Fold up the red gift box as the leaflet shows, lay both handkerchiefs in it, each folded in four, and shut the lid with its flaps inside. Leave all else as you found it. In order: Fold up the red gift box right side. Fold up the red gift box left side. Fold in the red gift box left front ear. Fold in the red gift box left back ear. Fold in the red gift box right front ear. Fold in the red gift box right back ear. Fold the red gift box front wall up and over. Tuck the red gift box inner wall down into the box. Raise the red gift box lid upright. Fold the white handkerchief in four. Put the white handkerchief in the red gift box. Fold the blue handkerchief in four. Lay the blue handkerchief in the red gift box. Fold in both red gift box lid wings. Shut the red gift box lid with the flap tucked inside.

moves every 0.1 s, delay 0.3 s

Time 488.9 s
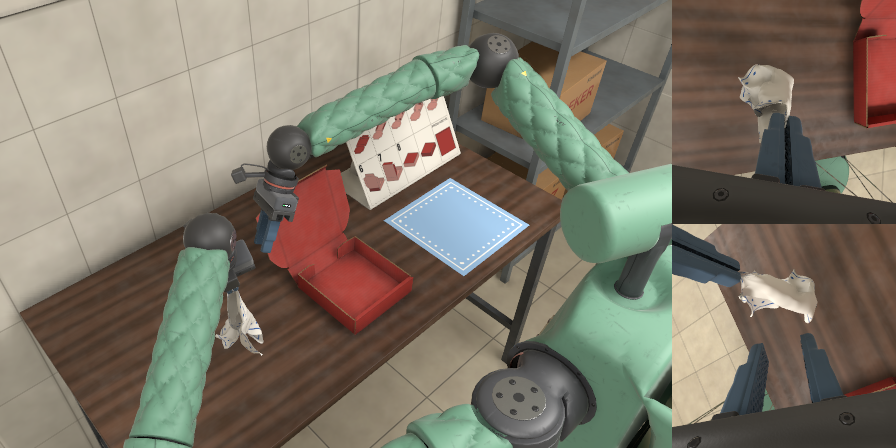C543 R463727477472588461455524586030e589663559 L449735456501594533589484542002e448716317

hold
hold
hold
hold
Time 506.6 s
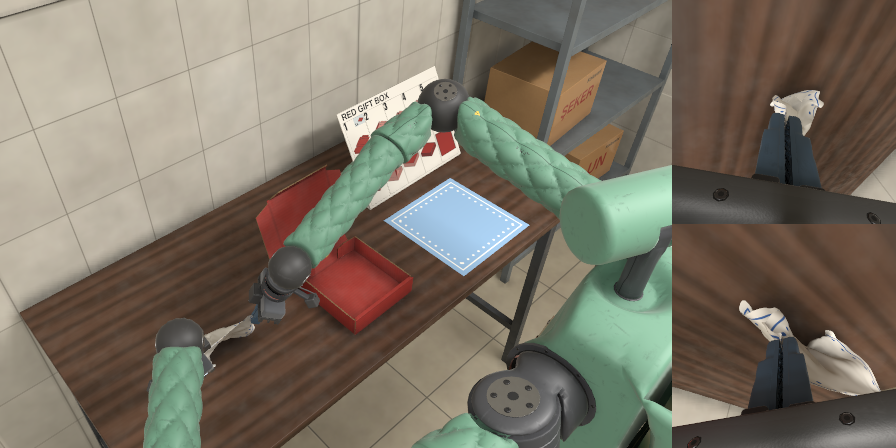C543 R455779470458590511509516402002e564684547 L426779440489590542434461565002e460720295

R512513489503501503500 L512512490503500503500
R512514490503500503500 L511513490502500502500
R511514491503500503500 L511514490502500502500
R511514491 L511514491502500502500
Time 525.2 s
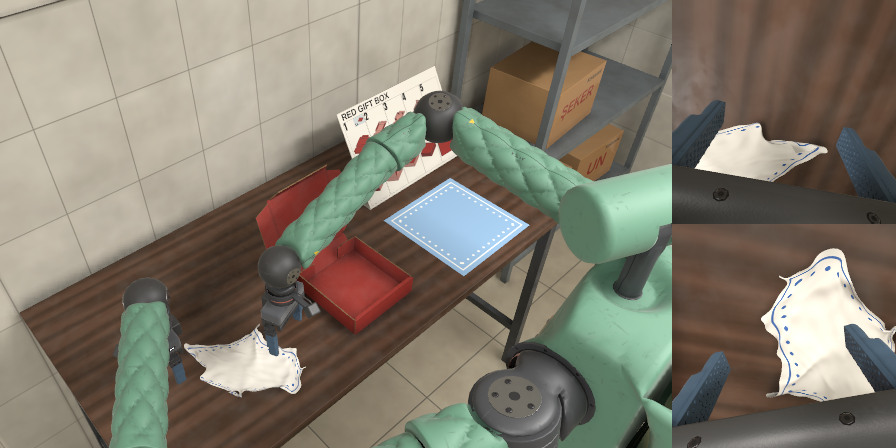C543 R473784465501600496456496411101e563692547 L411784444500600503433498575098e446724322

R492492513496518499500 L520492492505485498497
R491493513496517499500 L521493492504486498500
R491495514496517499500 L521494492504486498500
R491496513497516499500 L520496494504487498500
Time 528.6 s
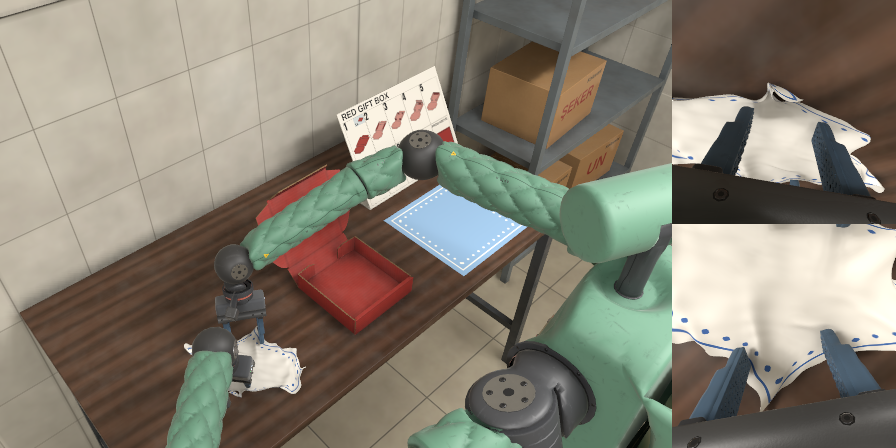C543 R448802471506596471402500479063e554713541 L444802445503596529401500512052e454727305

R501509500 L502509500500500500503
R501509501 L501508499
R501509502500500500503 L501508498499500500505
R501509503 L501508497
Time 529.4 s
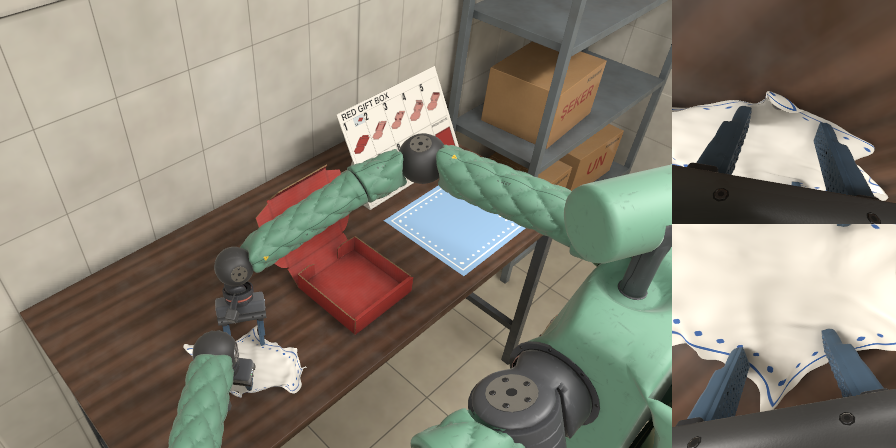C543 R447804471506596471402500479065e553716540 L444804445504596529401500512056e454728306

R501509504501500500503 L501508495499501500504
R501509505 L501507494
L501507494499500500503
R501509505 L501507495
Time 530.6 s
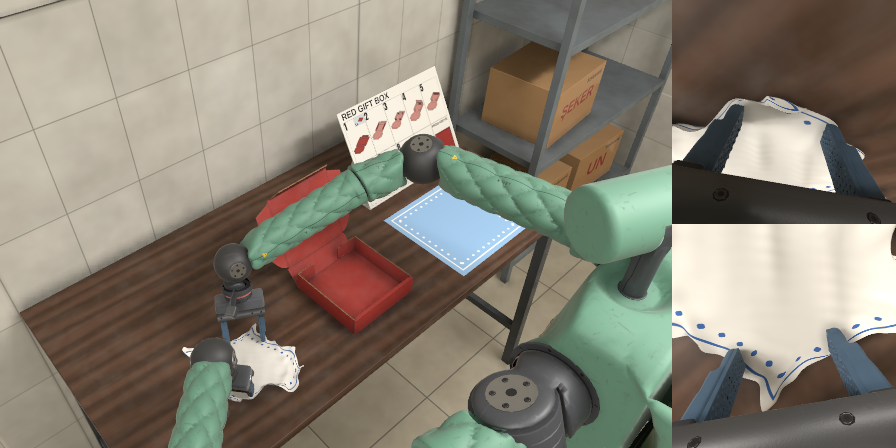C543 R447804474506595471402500479072e554716541 L444804441504595530401500513068e456727302

R502509505501500500503 L501507494498500500504
R502509505 L502507494
R502509505 L502507495499500500503
R501509505 L501507494
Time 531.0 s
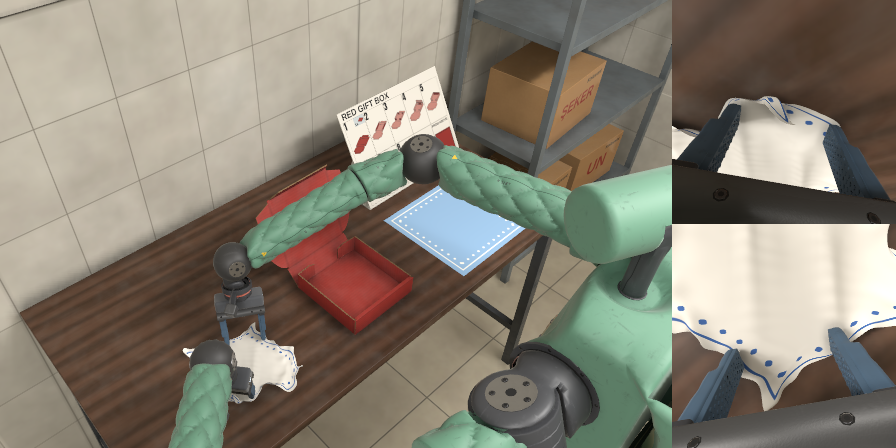C543 R446804475507595471402500478075e554717541 L444804440504595530401500513073e457726301

L501507495
R502509503 L501507496
hold
hold
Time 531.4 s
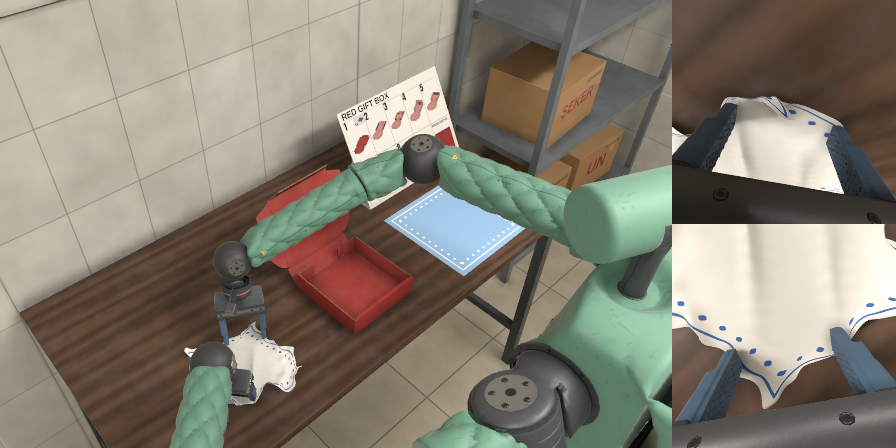C543 R446804476507595471403500478078e554717541 L444804438504595530401500513079e457726300

R502509503501500500503 L501507496498500500503
R502509504501500500504 L501507495498500500505
R502509505 L501507494
R502509505 L501507494499500500503
R502509505 L501507494
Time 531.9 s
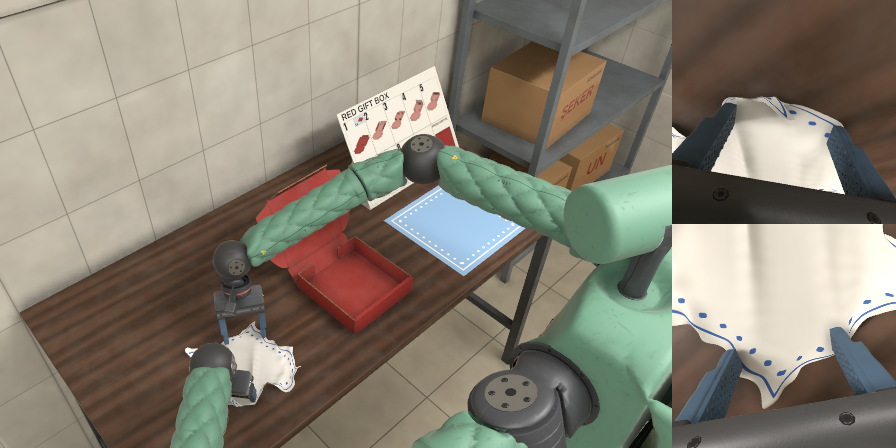C543 R446804477507596471403500478080e554717541 L444804438504595530401500513084e458726299

R502509504500500500503 L501507495
R501509504 L501507495
R501509504 L501507495499501500505
R502509505 L501507494
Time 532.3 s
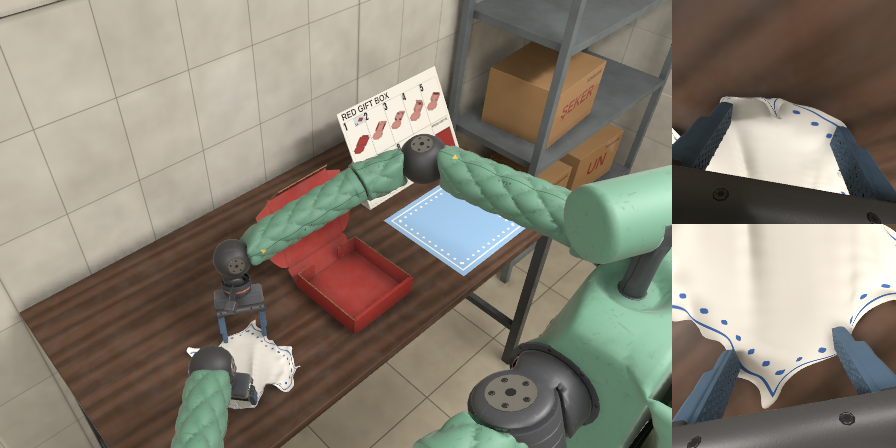C543 R446804478507596471403500478084e554717541 L444804436504595530401500513087e458725298

R502509505501500501503 L501507494499500500503
R501509505 L501507494
R501509504 L502507495499500500503
R501509504 L502507495
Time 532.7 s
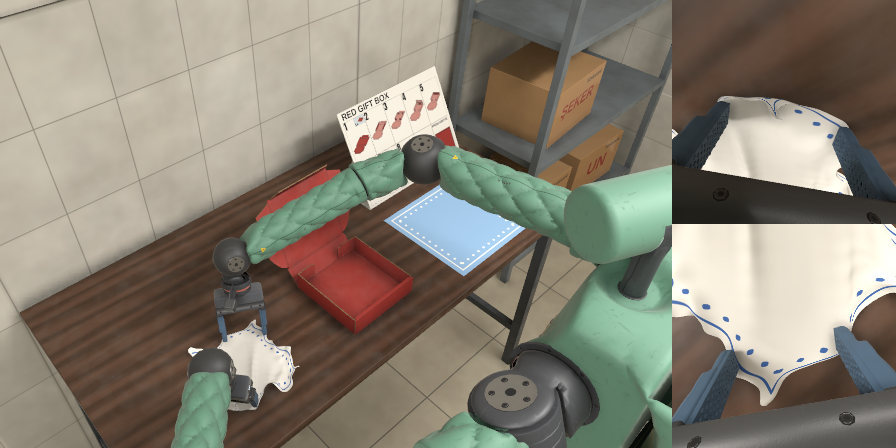C543 R446804479507595470403500478087e555717542 L444804435504595530401500514093e459725297

R501509504501500500504 L501507495498500500503
R501509505 L501507494
L501507494499500500503
R502509504 L502507494
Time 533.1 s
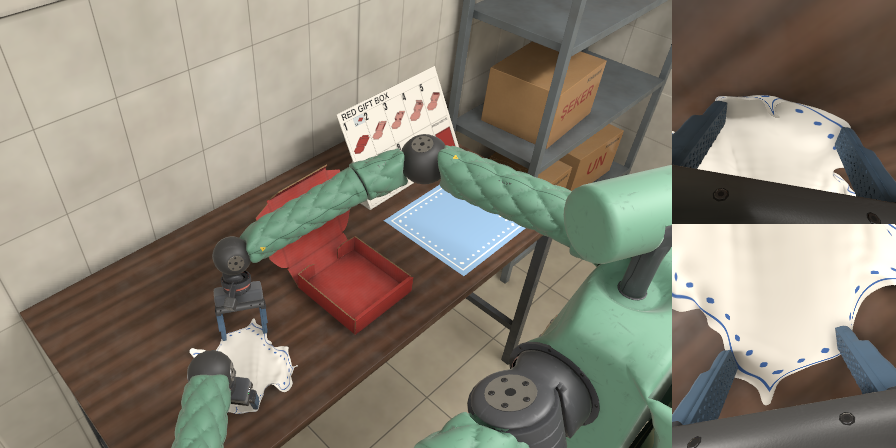C543 R445804480507595471403500478090e555717542 L444804434504595530401500513097e460724296

R502509504501499501503 L502507495499500500504
R501509505 L502507495
R501509505 L501507495499500500504
L501507495
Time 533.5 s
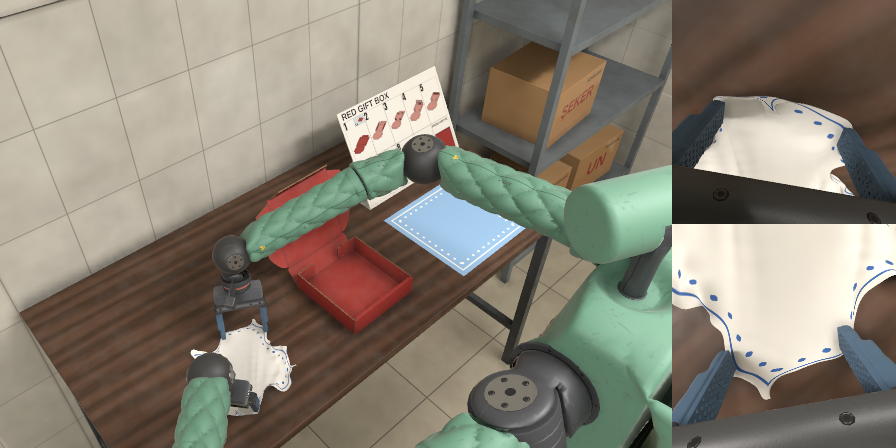C543 R445804481507595471403500478092e555718542 L444804432504595530401500513102e461724294

R502509504501500500504 L502507494498500500503
R501509505 L502507494
L502507494
hold
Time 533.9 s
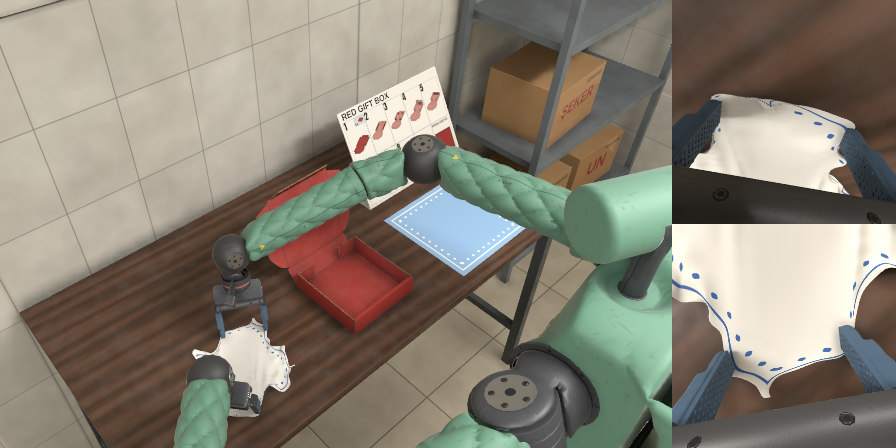C543 R445804482507595471403500477095e555718542 L444804431504595530401500513105e461723293

R502509503
hold
hold
hold
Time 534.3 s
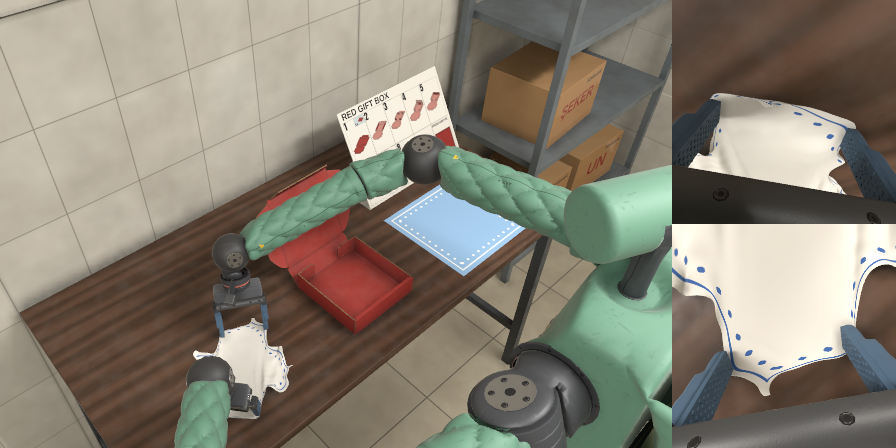C543 R445804482507595471403500477095e555718542 L444804430504595530401500513106e462723293

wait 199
R502509501501500501497 L501507499499500500490
R503509500 L501507500499500500496
R503509499 L501507501
R502509498 L501507502499500500493
R502509497 L502507503
R502509496500500500497e496505494 L502507504500501500497
R503509495 L502507504500501500490
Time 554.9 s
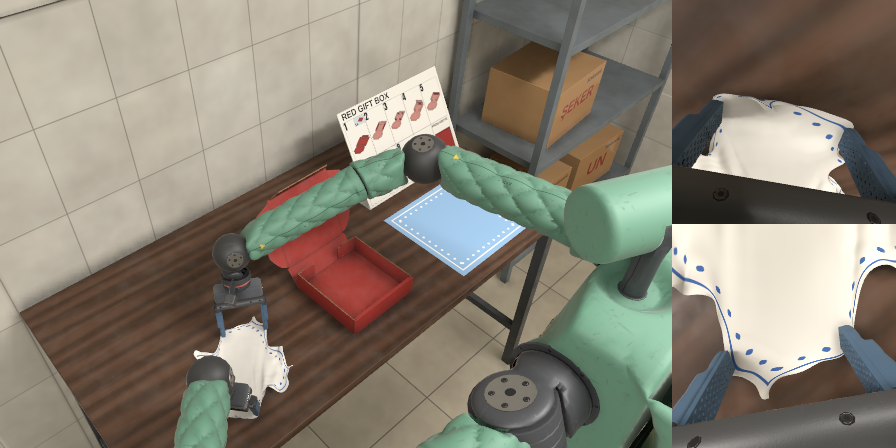C543 R445804482507596471403500477092e555718542 L444804430504596529401500513102e461723293

R503509495 L501507504500500500500
L502507503500500500509
L502507502500500500500
R503508496499500500500
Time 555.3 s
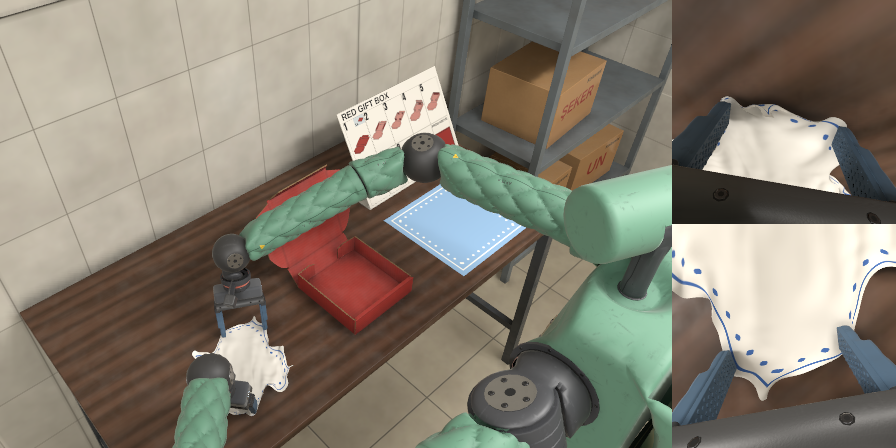C543 R445804482507596472403500477089e555716542 L444804431504596529401500514089e461724294

hold
hold
hold
hold
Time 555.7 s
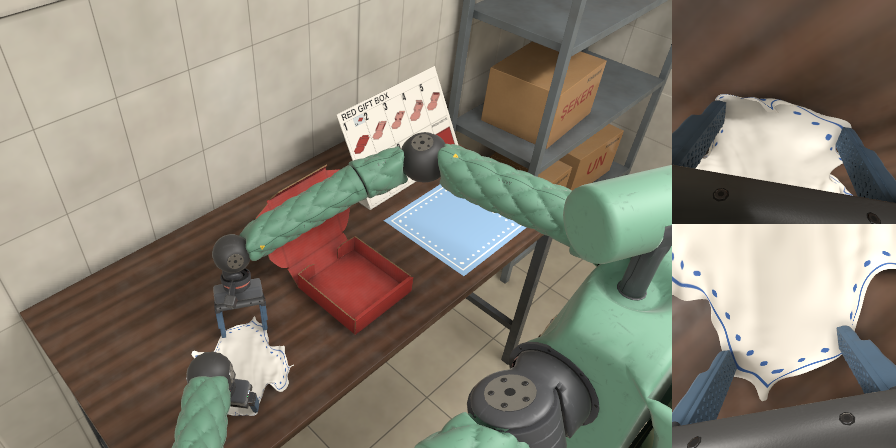C543 R445804482507596472403500477089e555716542 L444804432504596529401500514097e460724294

hold
R503507497 L502504500
R503505497 L502502500
R503503497 L502500500
R503501497 L502498500
R502499497 L502496500
R502497498 L502495500
R502494499 L502492500
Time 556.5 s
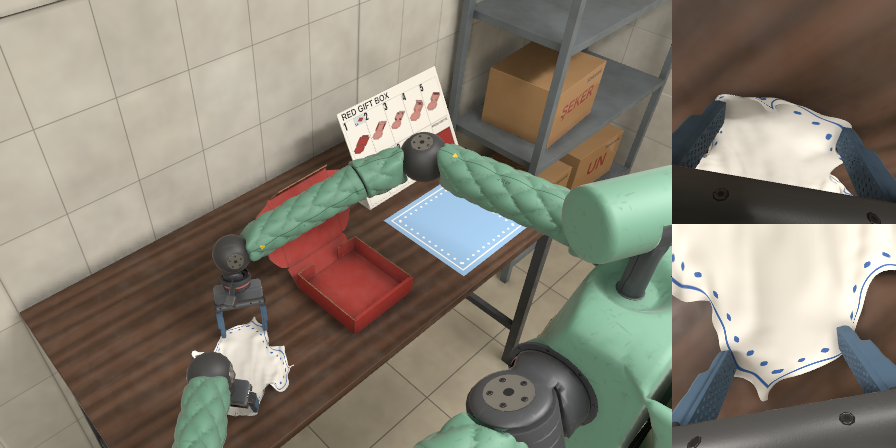C543 R445804482507596472403500477089e555716542 L444804432504596529401500514098e461724294

R503488500500499501497 L500488499500501501496
R505475502502496504500 L493476496498504502500
R508464505504492507496 L485465492496508502495
R509462507506488509500 L482462492494510503500
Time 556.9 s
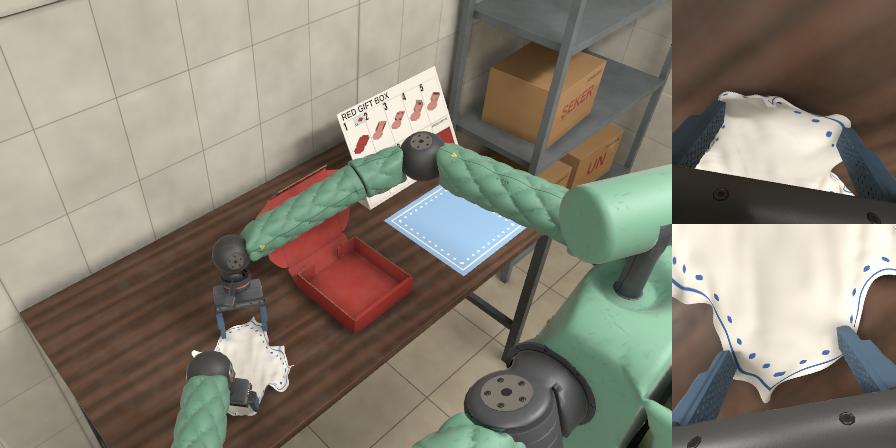C543 R445804481507596471403500477089e555715543 L444803432504596529401500514098e461724294

R510469505506486509500 L483469494494512503500
R509478502505485507500 L485478498495514502500
R509485500504484504500e499493498 L485485501497515501500
R510489497504482503500e497493496 L487488504498516501500e490501514
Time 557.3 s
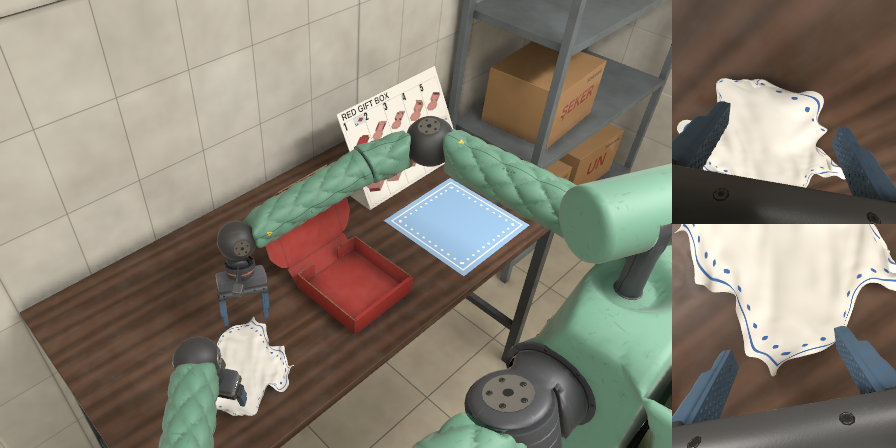C543 R448792483501597477406493467085e559706547 L439791430504597524403498523090e461722293

R513489495504482503503 L488489505498516502500e490499515
R515489494505481503500 L488488506498517502500
R517490493505482503500 L488491506498517501500
R517492491505482503500 L487492507498517501500
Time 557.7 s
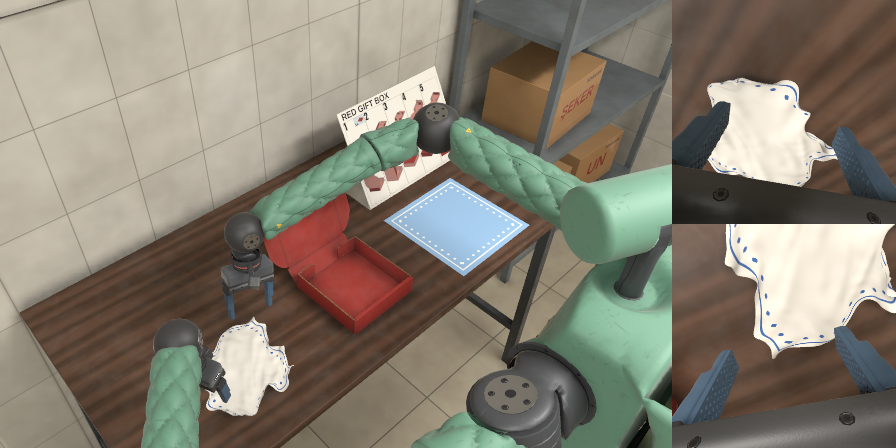C543 R451785483498599483417489446085e562699548 L432784430506598518410498543090e459722297

R518493489504482503500 L487493507498516501500
R518494487504482502500 L488493508498516501500
R519495486504482502500 L488494509498516501500
R519496484504482503500 L488496510498516502500
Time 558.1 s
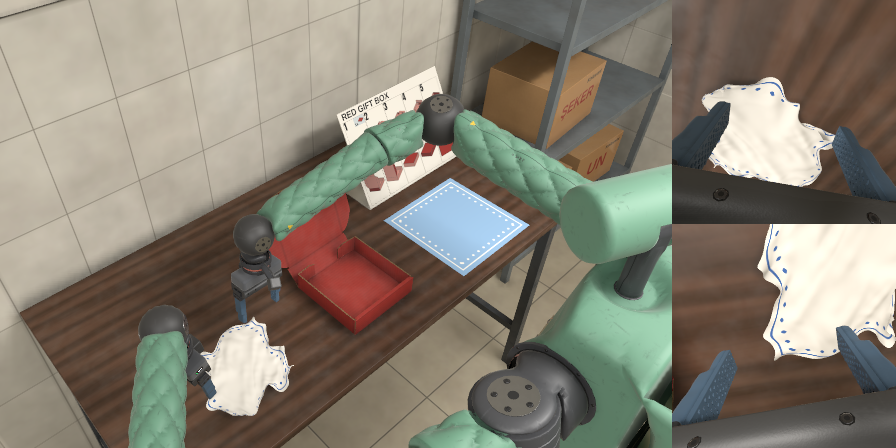C543 R457781480497599489434490425088e564695550 L427781432508599513423498564090e455721303

R519497484504483503500 L489497510498515502500
R520497483504484503500 L489497510498514501500
R518497484504486502500 L490497509498513501500
R512498490502492501500 L494498506499508501500
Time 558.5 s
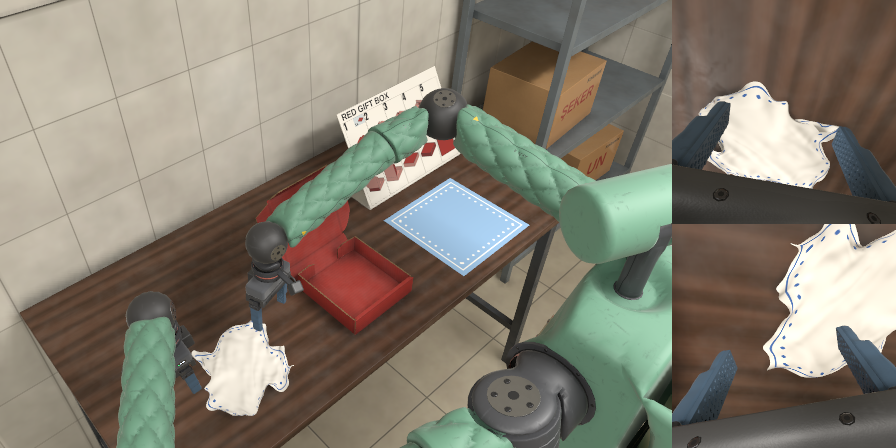C543 R464780474496600494456493410088e566691550 L421779436510599508440499580090e452722309

hold
hold
R501499500500500500500
L502499500500500500496
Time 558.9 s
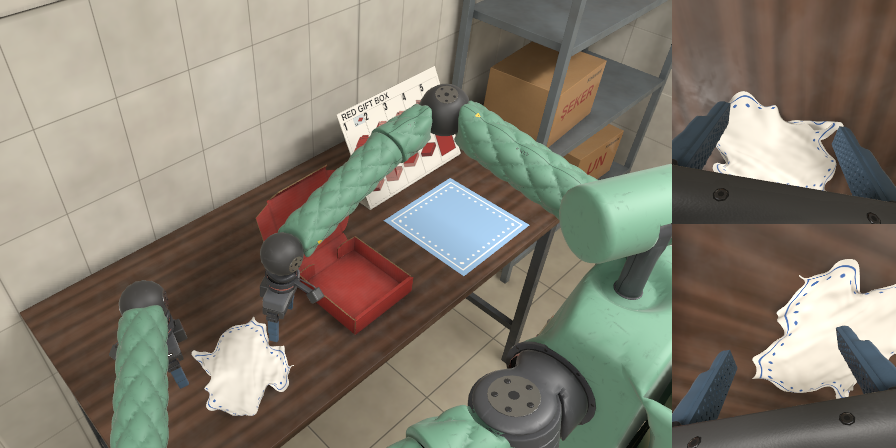C543 R470779468493600498474497403088e566689550 L417778439510599504455500589090e449723316

R501503497500497500500e492507494 L505503504500500501500
R501508493500494499500e490508492 L508507507499500502492
R501512491501493499500e488512491 L510510510e495503513
R501512491501493499500e488513491 L511511510499500502495
R501513491501492499500 L512512512499500502500
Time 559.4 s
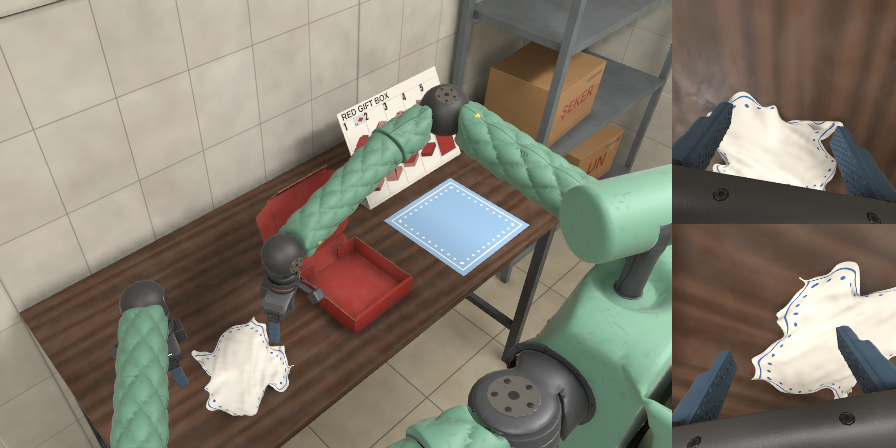C543 R470780468493600498476497403088e566689550 L417779440509599504455500589086e449724316

R501513490500492499497 L512512512499500502495
R501513489500491499500 L511512512499500502500
R501513490501491499500 L512513511499499502496
R501514490501492499500 L512513511499500502500
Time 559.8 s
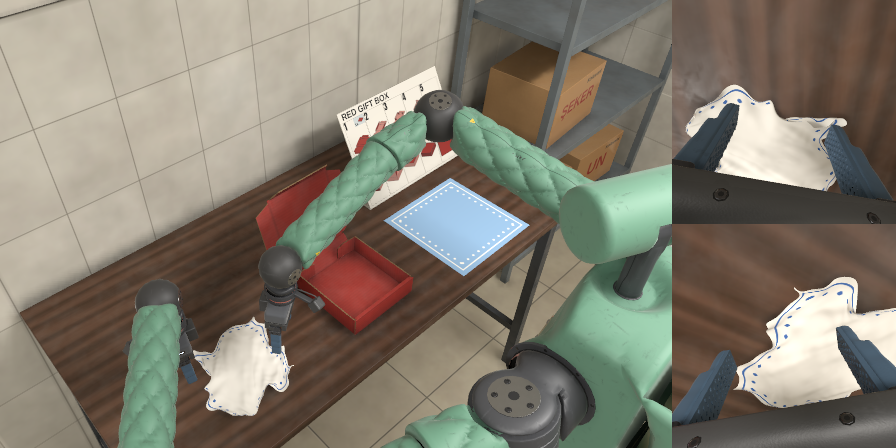C543 R470785464495600499486498401088e562692547 L421784444507600503455501589076e447725319

R501513489501492499500 L512512511499500503495
R501513490501492499500 L511511511
R501512491501492499497 L511511511500500502496
R501512491500493499500 L510511511499500502500
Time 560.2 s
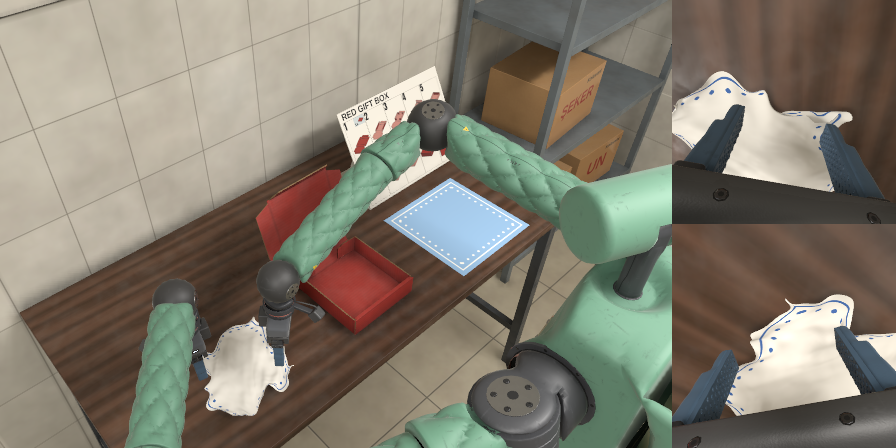C543 R470791460497600499498499400085e559696544 L425790449504600501454501589067e446727324

R501511492500493499500 L509511509499500502500
R501513495 L507513506
R502515498 L503516502e498504508
R502515499 L501515499e499504505
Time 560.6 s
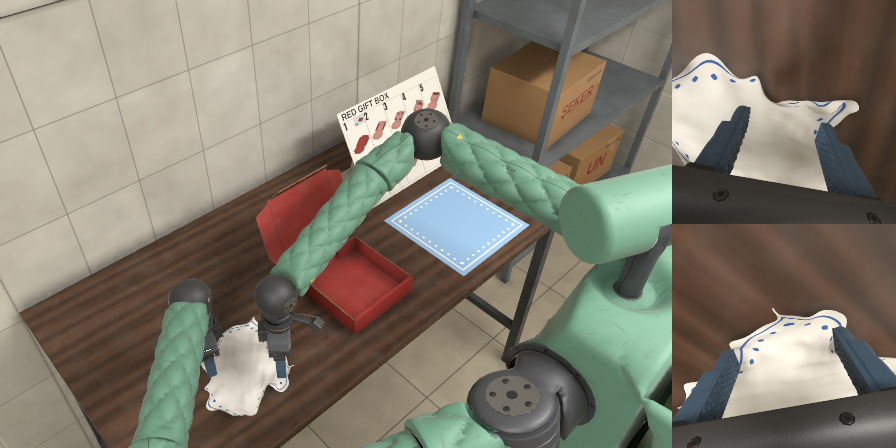C543 R470797456499600500510500400082e555700541 L429795453501600500454500589058e444729328

R501511500 L499510498
R501509500 L496505495
R501509500 L492501493
L490499493
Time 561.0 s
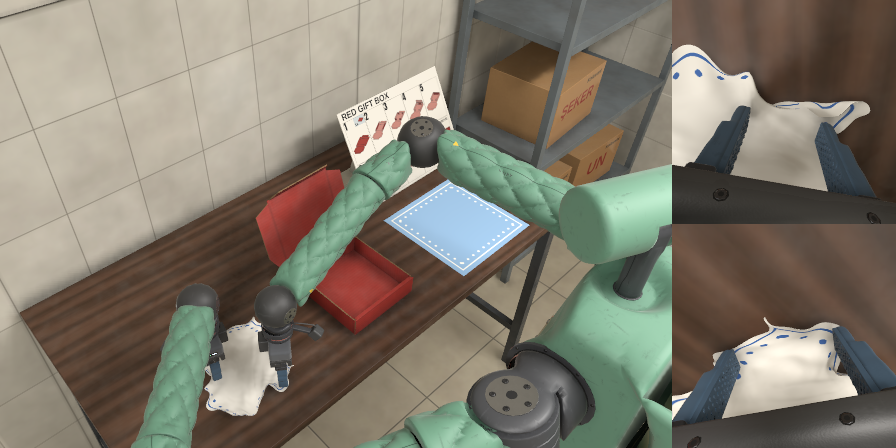C543 R470804455500600500513500401082e554704540 L430802455500600500455500589058e444731330

R501508500 L491499494
L494499496
hold
hold
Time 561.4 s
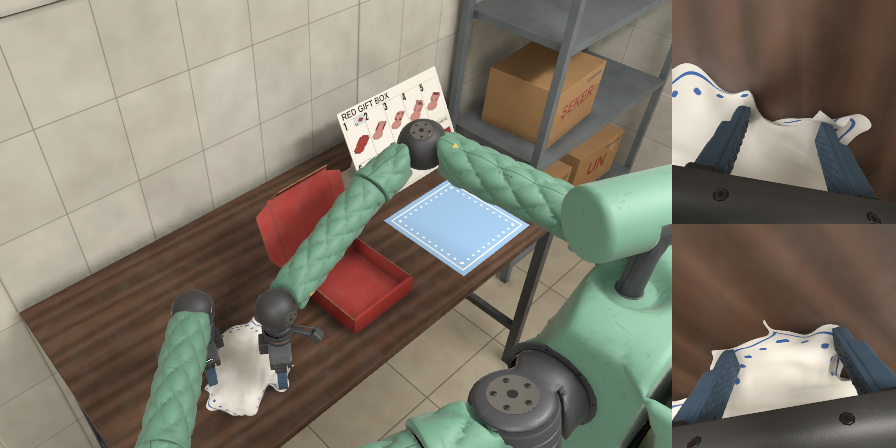C543 R470805455499600500513500401082e553705539 L427804452500600500454500589058e444731328

hold
L501500500
L500502499
L500505499
L500506499500500500503
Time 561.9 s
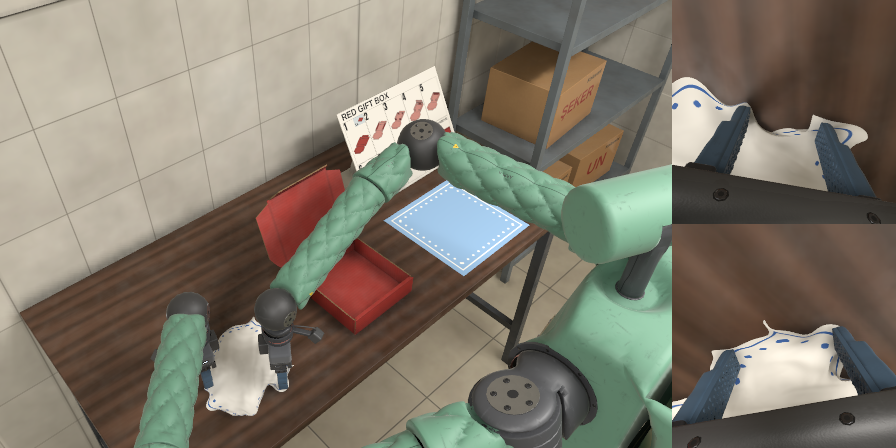C543 R470805455500600500513500401082e553705539 L426804451500600500455500589058e445731328

R502508501 L499506500500499500500
R502508501500500500503 L498506500500498500504
R502508502 L497506499500498500500
L497506499500498500503
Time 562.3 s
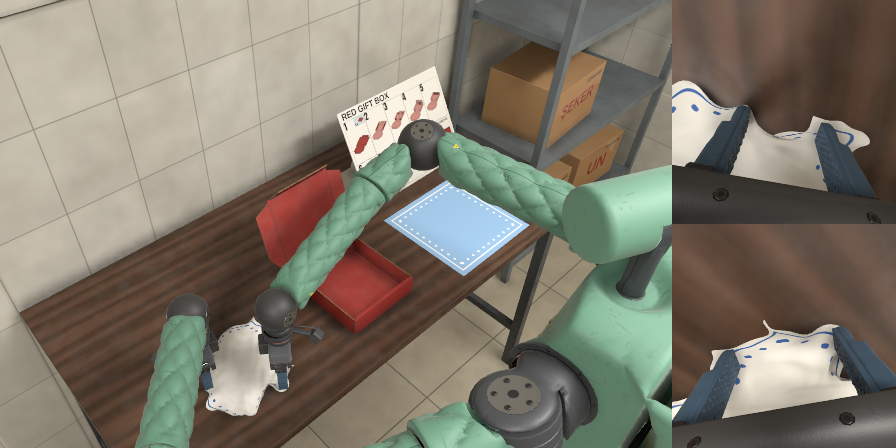C543 R470805455500600500513500401082e553705539 L425805451500600500454500589058e445731328

R502508503 L497506499
L497506499500498501503
R503508503 L496506499
R503508503500500500504 L496506499500498500503
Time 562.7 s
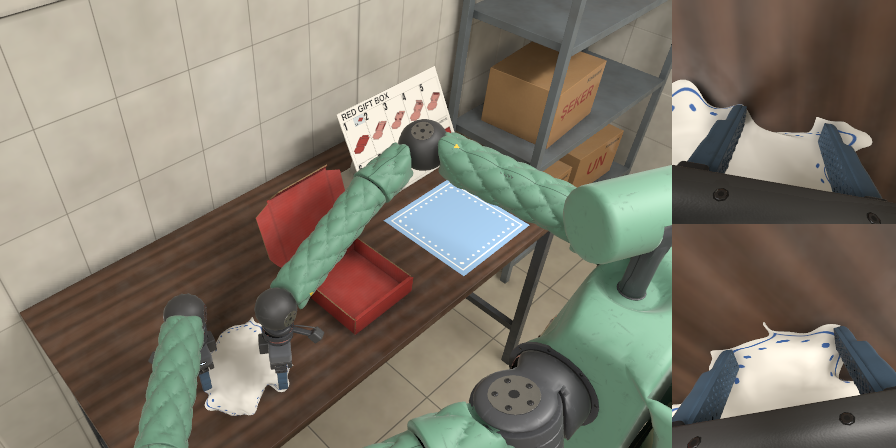C543 R470805455500600500513500401085e553705539 L424805451500600500452500588064e445732328

R503508503 L497506500500498500500
R503508503 L497506500500498501503
L497506499
R504508504500500499503 L496506499500499500503
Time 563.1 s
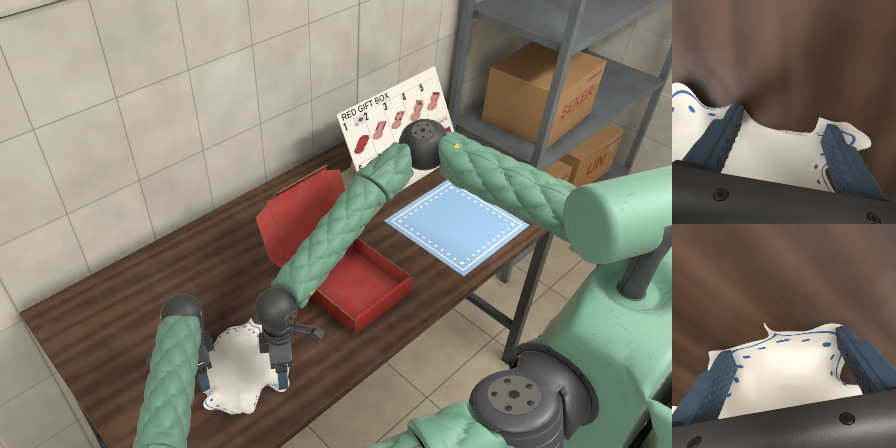C543 R470805456499600500513500401088e554705540 L422805451501600500450500586069e445732328

L496506499500498500500
R503508503500500500503 L497506499500498501503
R503508503 L497506499
R504508504500500500503 L497506499500499500503
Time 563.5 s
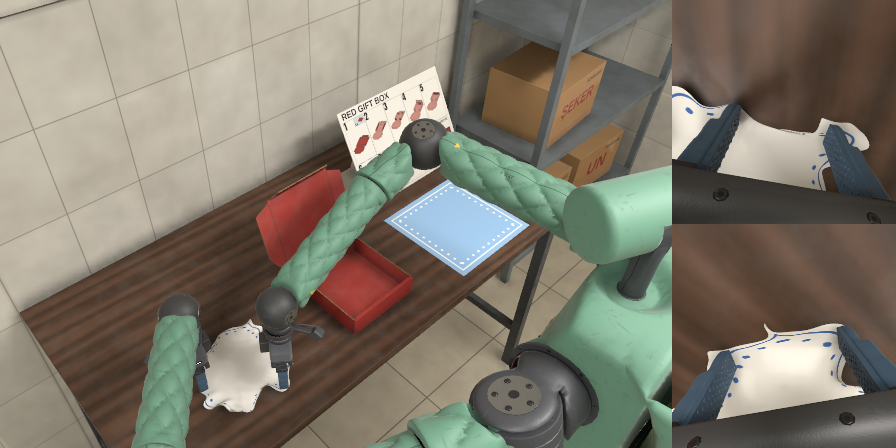C543 R470805456500600500513500401090e554705540 L421805451500600500448500585073e445732329

L496506500500499500500
L496506500500498501503
R503508503 L496506499
R503508504500500499504 L497506499500499500503
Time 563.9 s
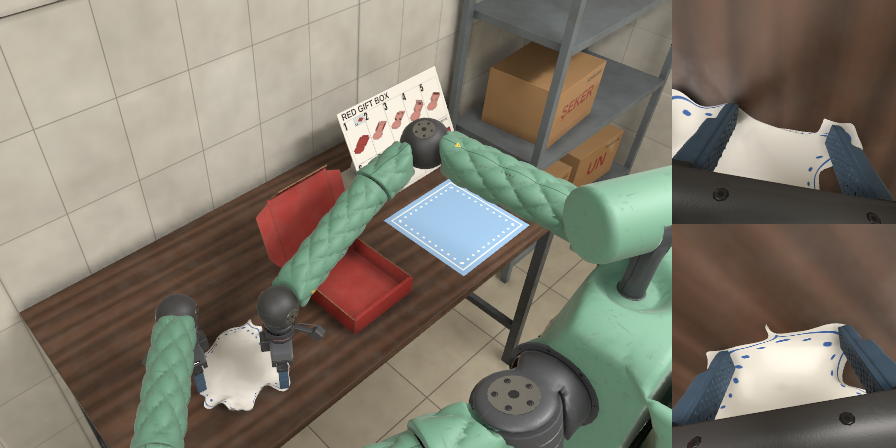C543 R470805457499600500513500401092e554705540 L420805451501600500446500584078e444732329

R504508504 L497506499500499500500
R504508504500500500503 L496506499500499501504
L496506499500499501500
R503508504500500499503 L497506499500499501503
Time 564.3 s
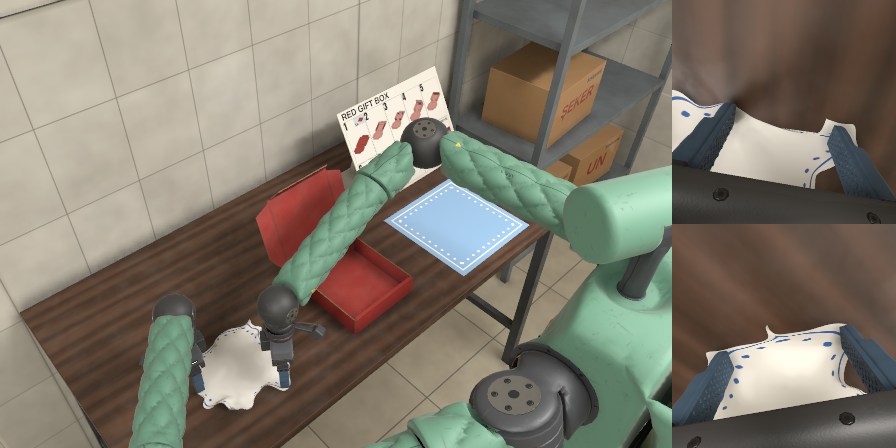C543 R471805457499600500514500401094e555705541 L418805451501600500445500583081e444732329

R503508503 L497506500500499500500
R503508503500500500504 L496506499500499500504
R504508503500500500500 L496506499500499501500
R504508503500500499503 L496506499499498501503
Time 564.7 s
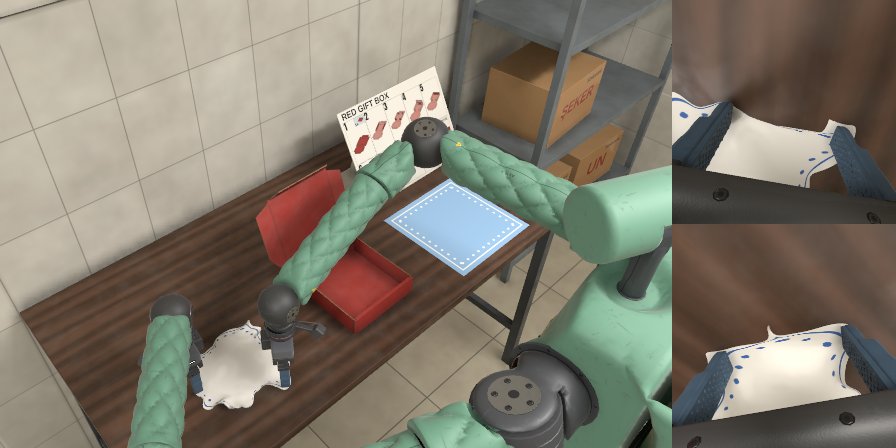C543 R471805458500600500514500401096e555705541 L417805451500600500443500582086e444732329

R504508503 L496506499
R503508503500500500503 L496506499500499500504
R504508503 L496506499500499500500
R504508503500500500504 L497506499500499501504
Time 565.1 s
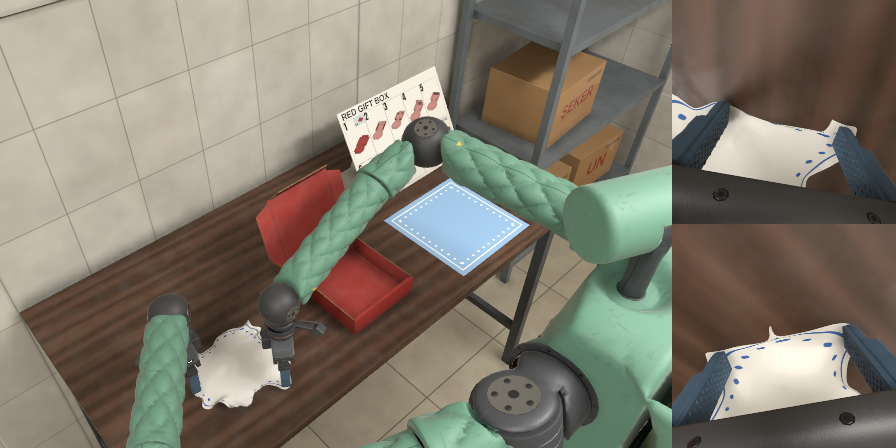C543 R471805459500600500514500401099e555705542 L415805451500600500442500581091e444732330

R504508503500500499500 L496506499
R504508503500500499503 L496506499500499501503
L496506499
R504508503500500500503 L497506498500499500503
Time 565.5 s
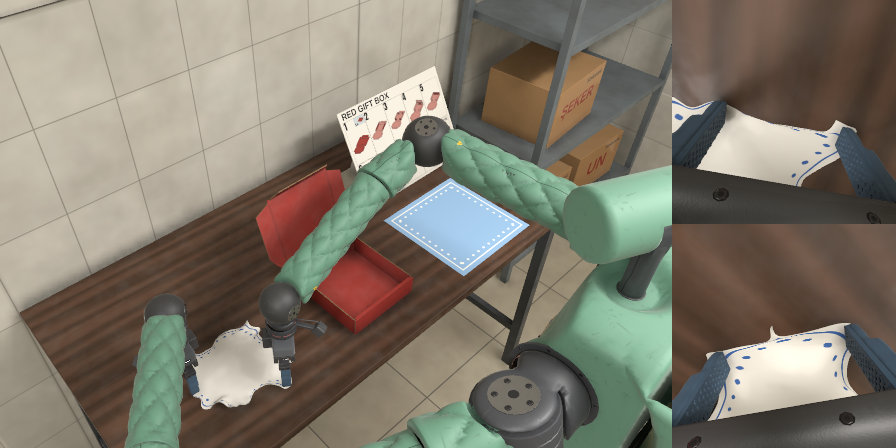C543 R471805459499600500514500401102e556705542 L414805451500600500441500581096e444732330

L496506499
R504508503500500499504 L496506499500499501504
L496506499
R504508503500500499503 L496506498499499501503
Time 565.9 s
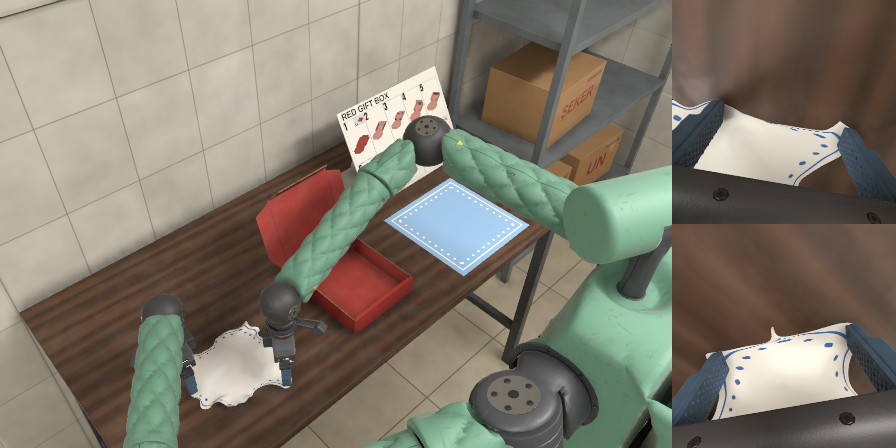C543 R472805460499600500514500401104e556705543 L413805451501600500440500580100e444732330

L496506498
L496506499500499500504
R504508503 L496506499
L496506498
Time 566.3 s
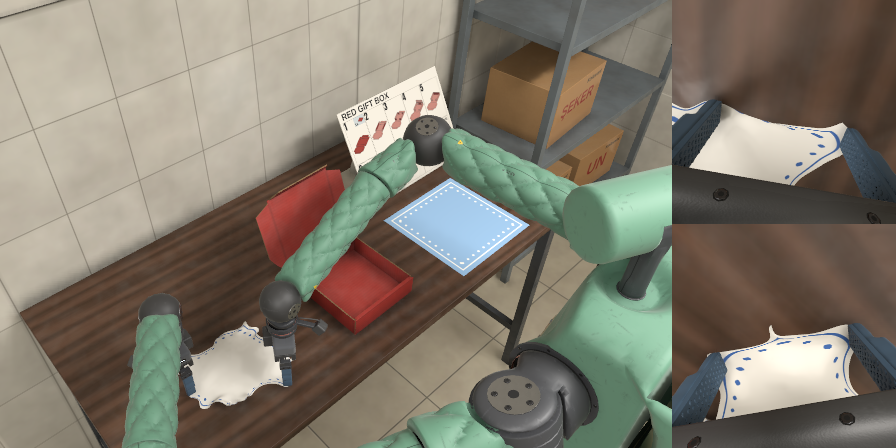C543 R472805460500600500514500401107e556705543 L411805451500600500439500579105e444732331

hold
hold
hold
hold
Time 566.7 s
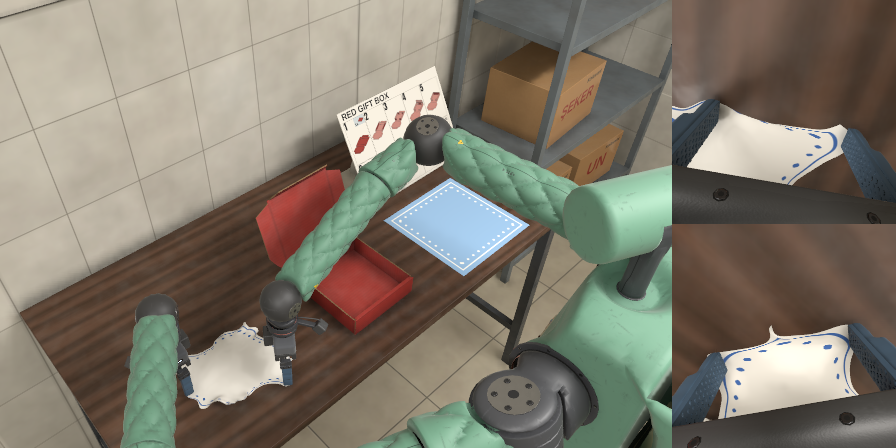C543 R472805461499600500514500401107e557705543 L410805451501600500438500579107e444732331

hold
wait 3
R502508502500500500490 L501506499499500501497e499501504
R500508502500500500496 L503506499499500501495e499500503
R499508501 L504506500500500501495
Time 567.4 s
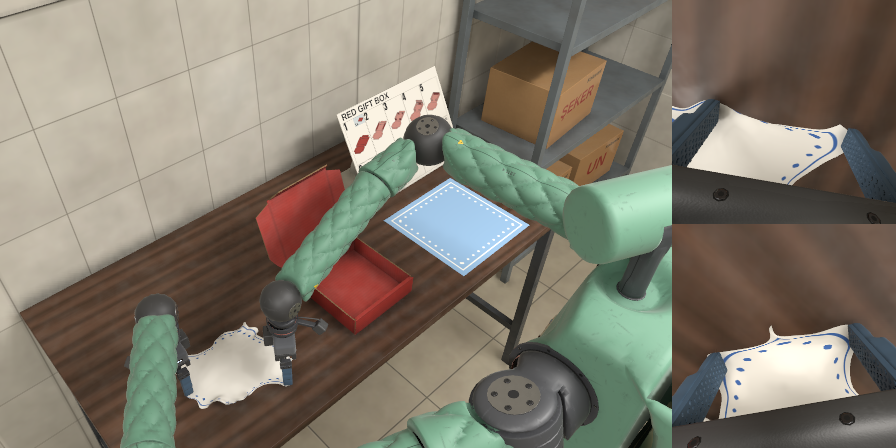C543 R472805461499600500514500401107e557705543 L410805451501600500438500579107e444732331

R499508500 L505506500500500500493
R498508499 L506506500
R497508500500500500497 L506506500
R498506500 L505504500
